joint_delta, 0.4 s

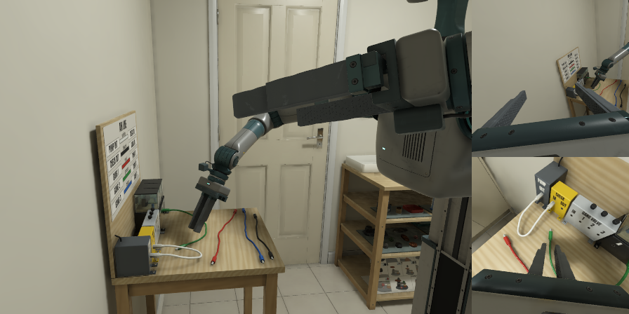R joints 69 62 -97 109 -124 41 29, 622 -312 910, 44 26 -86, 52 -85 1, 22. L joints 28 43 26 136 -90 84 -6, 512 299 1349, 69 -68 -23, -72 -68 -16, 128. Torso joints 829. Base. Camera 613 656 1380, -13 -96 -23, -99 13 0

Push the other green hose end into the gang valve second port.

R499483498478512492482500 L500500500499500500500500 B500500500
